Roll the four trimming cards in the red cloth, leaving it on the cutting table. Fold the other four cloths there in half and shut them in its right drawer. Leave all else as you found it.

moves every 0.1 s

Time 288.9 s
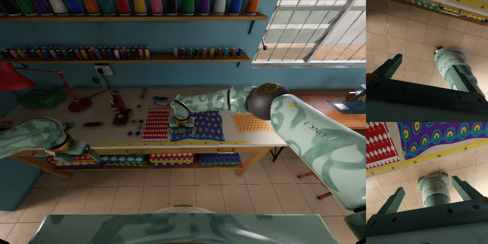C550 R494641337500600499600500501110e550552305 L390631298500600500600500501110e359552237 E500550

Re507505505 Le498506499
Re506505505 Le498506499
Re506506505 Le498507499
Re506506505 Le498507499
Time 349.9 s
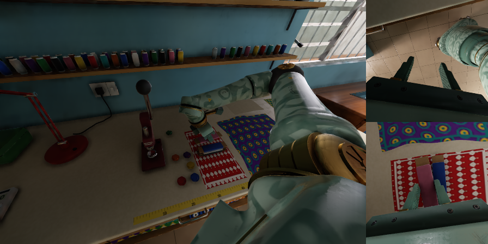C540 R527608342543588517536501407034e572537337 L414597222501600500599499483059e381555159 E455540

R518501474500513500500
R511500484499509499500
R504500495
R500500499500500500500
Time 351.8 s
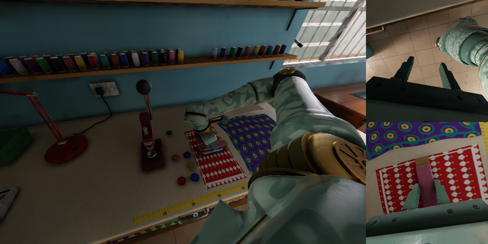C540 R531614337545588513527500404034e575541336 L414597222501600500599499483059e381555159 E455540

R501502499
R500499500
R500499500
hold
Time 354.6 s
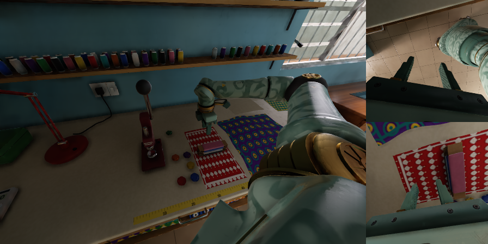C540 R524609357511599503526500403041e585542330 L414597222501600500599499483059e381555159 E455540

R490520536497500510500
R493516529498500508500
R497507514
hold
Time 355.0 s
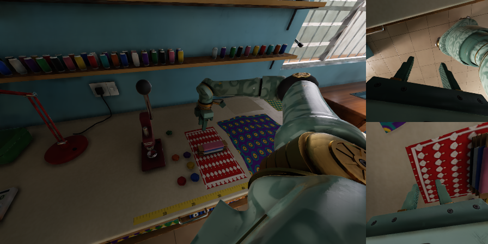C540 R521615369501600499526499403038e581542332 L414597222501600500599499483059e381555159 E455540

hold
R500500499
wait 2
R500500499
hold
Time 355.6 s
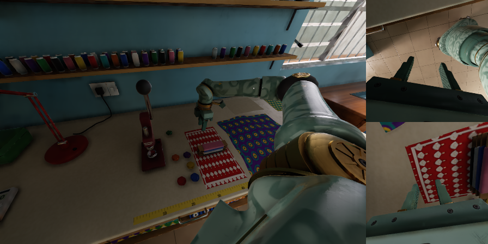C540 R521615368501600500526499403038e581542333 L414597222501600500599499483059e381555159 E455540

hold
hold
R500508500500499501497
R499517501500499501496
R499521502
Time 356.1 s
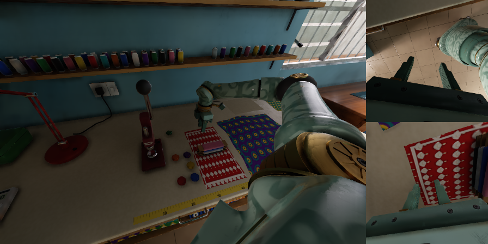C540 R521619369500600499527499404034e580543333 L414597222501600500599499483059e381555159 E455540

R500519502501500500500
R501512501
hold
hold
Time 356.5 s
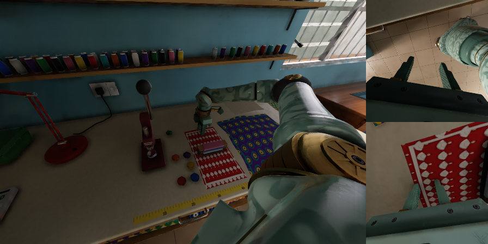C540 R521625369500600500527500404034e579544334 L414597222501600500599499483059e381555159 E455540

hold
hold
R500499500
hold
R500499500
R500499500
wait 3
R500501500
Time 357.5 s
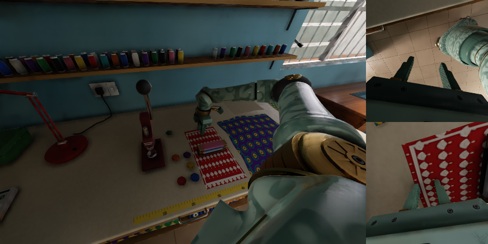C540 R521624369500600500527500404034e579544334 L414597222501600500599499483059e381555159 E455540

R500502500
R500502500
R500502499
R501503499
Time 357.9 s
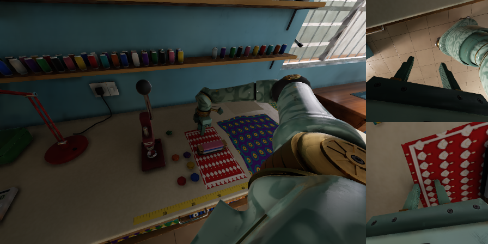C540 R521625369500600500527500404034e579544334 L414597222501600500599499483059e381555159 E455540

R501503500
hold
R501503499500500500496
hold
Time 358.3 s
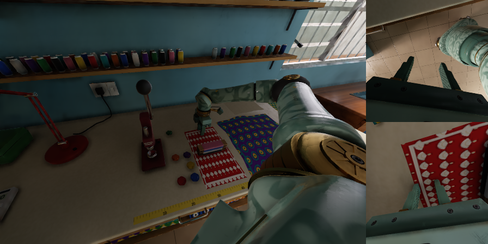C540 R521625370500600500527500404034e579544334 L414597223501600500599499483059e381555159 E455540

R501503499500500500495
R501503499
R501502498501500500496
hold
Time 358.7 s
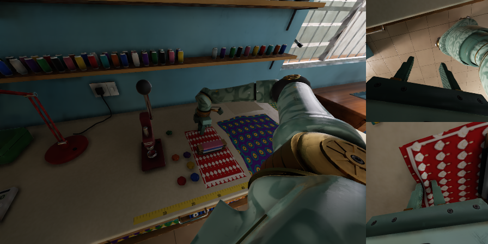C540 R521625369500600500527500404022e579544334 L414597222501600500599499483059e381555159 E455540

R501503498500500500496
hold
R501502498500500500496
R502503498
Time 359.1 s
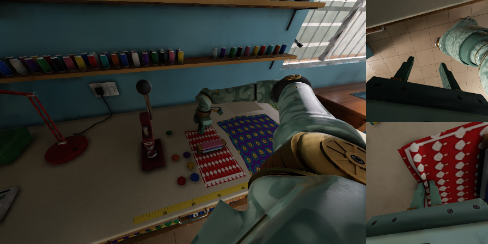C540 R521625368500600500527500404013e579544334 L414597222501600500599499483059e381555159 E455540

R502503499500500501496
R502502498
R501503498500500500497
R501503498
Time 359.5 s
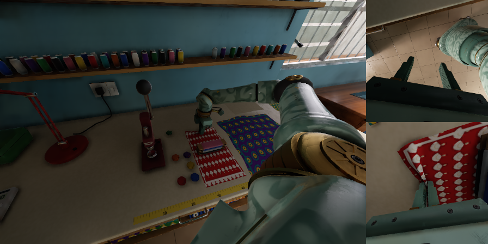C540 R521625368499600500527500404007e580544333 L414597222501600500599499483059e381555159 E455540

R502502498
R502502498
hold
R501503499
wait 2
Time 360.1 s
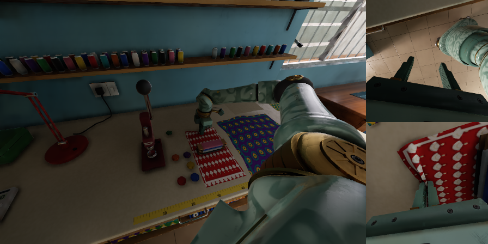C540 R521625368499600500527500404007e580544333 L414597222501600500599499483059e381555159 E455540

hold
hold
R502495497
R503489494
R503485493 L500499500
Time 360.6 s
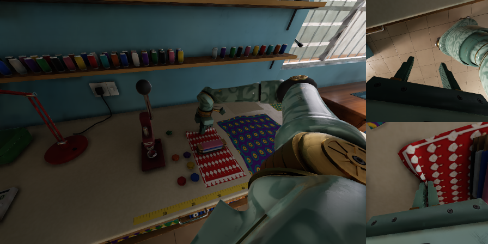C540 R522622366499600500527500404007e582544332 L414597222501600500599499483059e381555159 E455540

R502485493500500499500
R502485494
R502484494
R502485493
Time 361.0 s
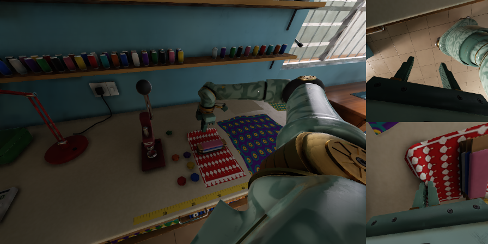C540 R523616363500600500527500404007e585544330 L414597223501600500599499483059e381555159 E455540

R502486492
R502486491
R503487490
R503488489
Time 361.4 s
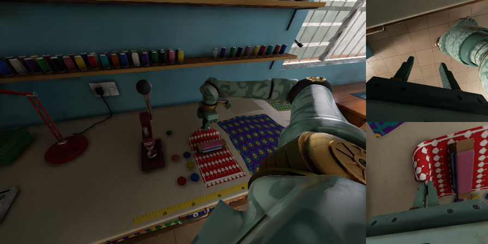C540 R524610359500600500527500404007e588544328 L414597223501600500599499483059e381555159 E455540

R503489489
R503489488
R504490487
R504491486
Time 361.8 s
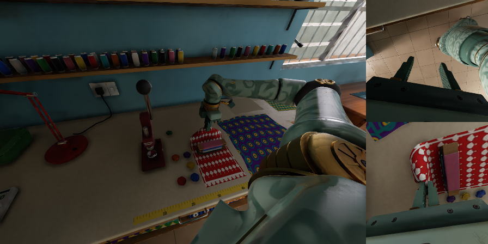C540 R525606355500600500527500404007e591544326 L414597223501600500599499483059e381555159 E455540

R504492487
R502495492
hold
hold
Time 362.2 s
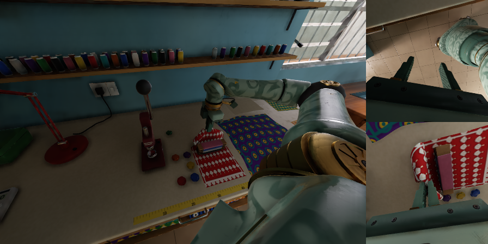C540 R526604351500600500527500404007e593545324 L414597223501600500599499483059e381555159 E455540

hold
hold
hold
hold
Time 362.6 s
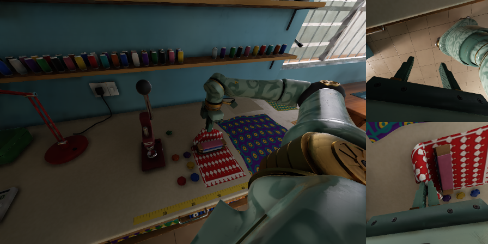C540 R526604351500600500527500404007e593545324 L414597223501600500599499483059e381555159 E455540

hold
hold
hold
L500497500e500494499
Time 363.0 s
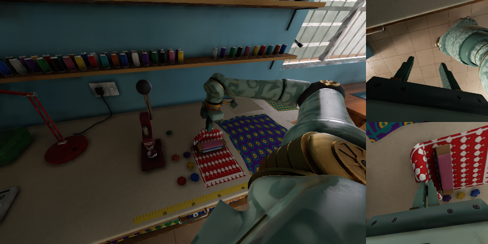C540 R526604351500600500527500404007e593545324 L414597223501600500599499483059e381555159 E455540

R501501500 L500494500e500489497
Re500492500 L501492499e501486498
Re499490500 L501490499e502484498
Re499487501 L500487500e503482498
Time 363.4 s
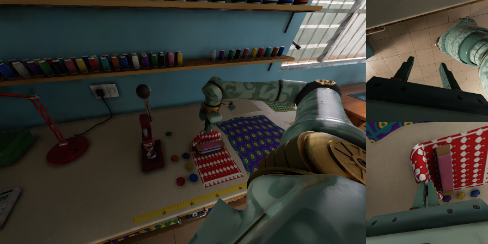C540 R525607352501600500527500404007e592545325 L413597223501600500599499483059e381552159 E455540

Re498484501 L500485500e503481498
R500500499e498482501 L501483499e503480497
Re497481502 L501481499e504477497
R500500500e496479502 L500480500e504476497
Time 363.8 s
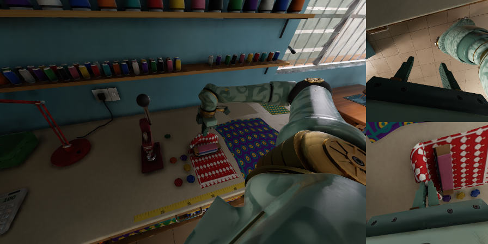C540 R522616355501600500527500404007e588546328 L410597226501600500599499483059e379552161 E455540

Re495478502 L500480500e504476498
Re495478502 L500479500e504475498
Re494479503 L500478500e504475498
Re494479503 L500478500e504475498
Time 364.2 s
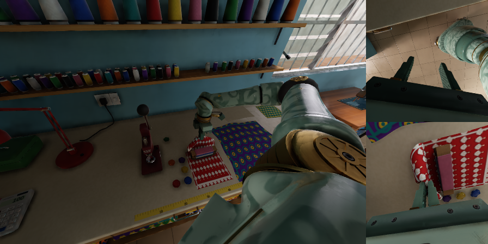C540 R519626358501600500527500404007e582546332 L407597229501600500599499483059e378551163 E455540

Re493479503 L500478500e503475498
Re493481503 L501480499e503477498
Re493482502 L500480500e503478498
R500498500e493484502 L500482500e503479498
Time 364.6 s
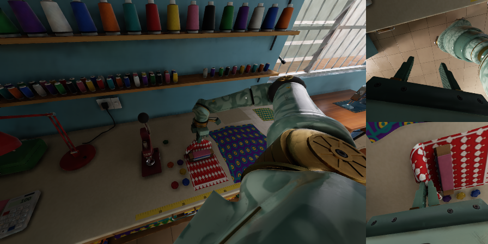C540 R518634359501600500527500404007e577545336 L405597231501600500599499483059e378548164 E455540

Re494486502 L500484500e502481499
Re495488502 L500486500e502484499
Re496490501 L500487500e502486499
L500489500e501487499
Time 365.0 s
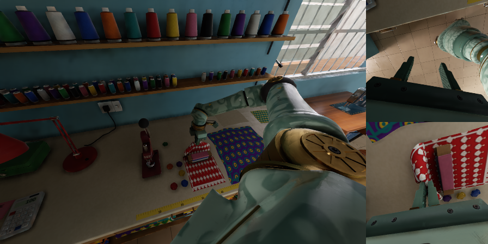C540 R516641361501600500527500404007e573547338 L403598233501600500599499483059e377548165 E455540

R500499499e498494501 L501493499e501491499
Re499495500 L500495499e501494500
Le501496500
L500499500
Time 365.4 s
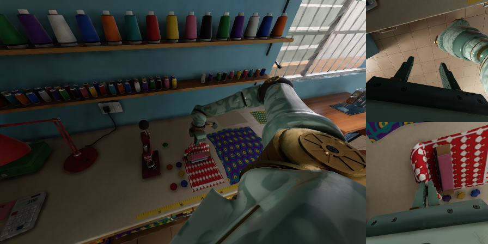C540 R515643361500600500527500404007e571547339 L403598233501600499599499483059e377547165 E455540

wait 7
R500499500
hold
R499499499 B499499500
R498499499 B499498500
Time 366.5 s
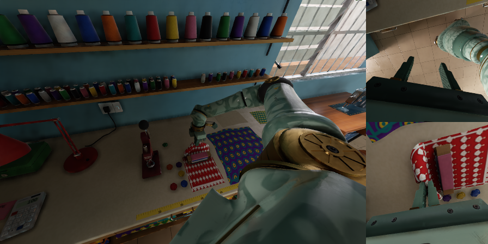C540 R515643361500600500527500404007e571547339 L403598233501600500599499483059e377547165 E455540

R497500499 B499497500
R496500499 B498497500
R496500499 L500500500 B497496500
R495499498 B497496500
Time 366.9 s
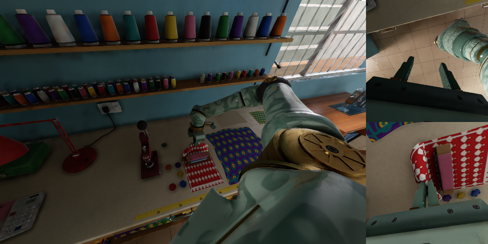C540 R514643361500600500527500404007e570547339 L403598233501600500599499483059e378547165 E455540

R495499498 B497495500
R494499498 B497494500
R493499498 B497494500
R493500498 B497494500
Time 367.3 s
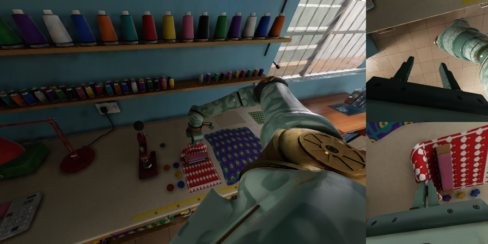C540 R511643360500600500527500404007e568547340 L403598233501600500599499483059e377547165 E455540

R492499498 B496493500
R491499498 B495492500
R492500497 B495492500
R491500497 B495491500
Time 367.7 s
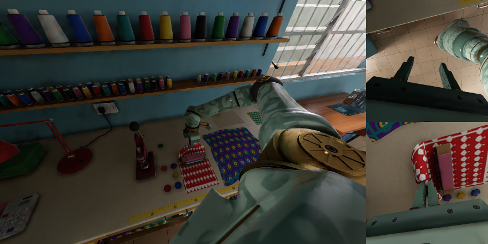C540 R508642359500600500527500404007e566548342 L403598233501600500599499483059e378547166 E455540

R489499497 B495491500
R489499497 B494490500
R489500496 B494490500
R489500496 B494489500
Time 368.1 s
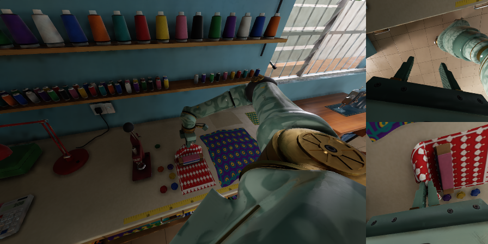C540 R502643358501600500527500404007e561548343 L403598233501600500599499483059e377547165 E455540

R488499497 B493489499
R487499497 B493488499
R487499496 B493488500
R486500496 B493488500
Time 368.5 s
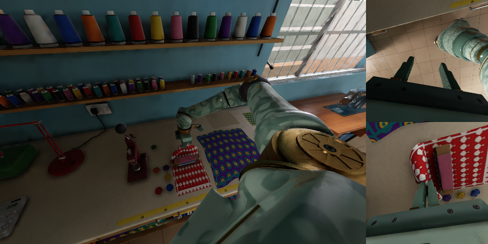C540 R497642356501600500527500404007e556548344 L403598233501600500599499483059e377547165 E455540

R486500496 B493488500
R485499496 B492487500
R485499496 B492486500
R486499496 B492486500
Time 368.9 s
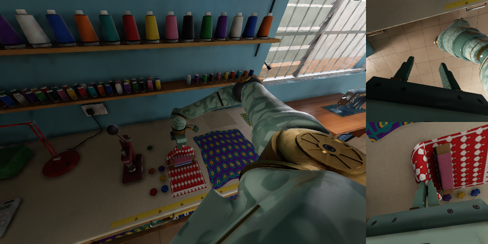C540 R490642355501600500527500404007e551549345 L403598233501600500599499483059e377547166 E455540

R485500496 B492486500
R484500495 B492486500
R484499495 B492486500
R485499496 B492486500
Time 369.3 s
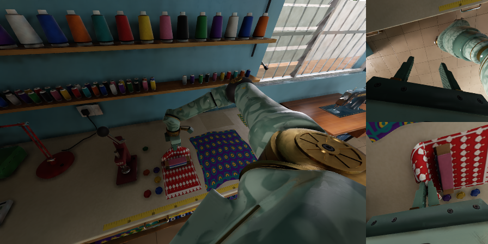C540 R484643353501600500527500404007e546550346 L403598233501600500599499483059e378547166 E455540

R484500496 B491485500
R483500495 B491485500
R483499495e484498501 B491485500
R484499495 B491485500
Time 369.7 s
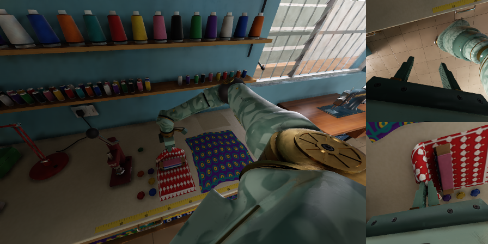C540 R477643351501600500527500404007e539550346 L403598233501600500599499483059e378547166 E455540

R483499495 B491485499
R483499495 B492485499
R484500496 B492485500
R483500495 B491485500
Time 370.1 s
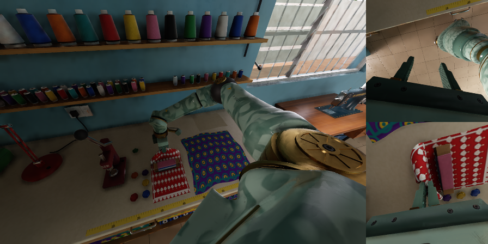C540 R470642349501600500527500404007e532550346 L403598233500600500599499483059e378546166 E455540

R483499495 B491485500
R484499495 B491485500
R484499496 B491485500
R484499496 B491485500
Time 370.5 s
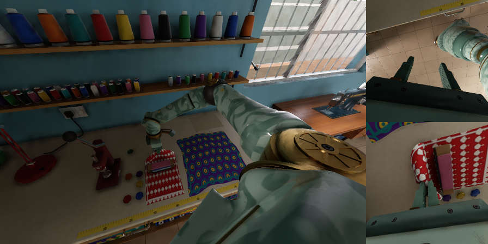C540 R462642347501600500527500404007e524551344 L403598233501600500599499483059e377546165 E455540

R484499495 B492486500
R484500495 B492486500
R483500495 B492486500
R484500496 B492486500
